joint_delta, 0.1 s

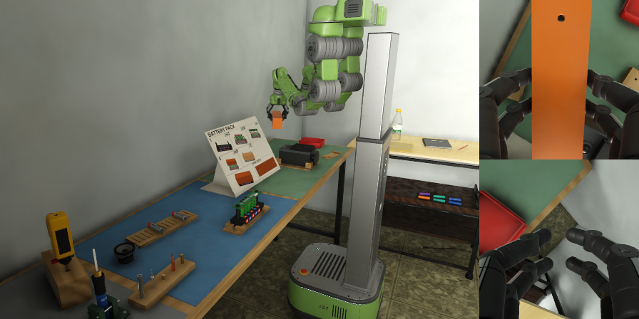R joints 40 -11 44 92 50 -134 49, 419 -485 216, 26 -21 -94, 72 -61 33, 14, tips 18 -15 147, 18 15 146, -18 15 147, -18 -15 147. L joints -42 -8 57 70 48 -123 113, 437 -153 223, 19 -29 -94, -89 -46 -4, 45, tips 18 30 146, 18 -31 146, -18 -31 146, -18 30 146. Torso joints 790. Base. Camera -357 1649 599, 48 -82 -30, -87 -50 -2

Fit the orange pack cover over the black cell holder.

R500498500503499501499501t500500500i500500500m500500500r500500500 L536453594517526419612485t500478493i500532488m500532488r500468488 B500500500
